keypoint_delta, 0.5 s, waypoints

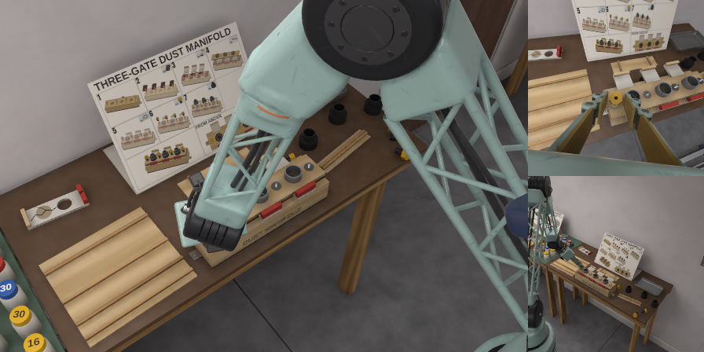R -116 983 698, -15 81 57, 97 0 25, 41. Camera 1117, 1 77 64, 100 -1 0

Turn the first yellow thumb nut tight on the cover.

R498494509509511486500511484
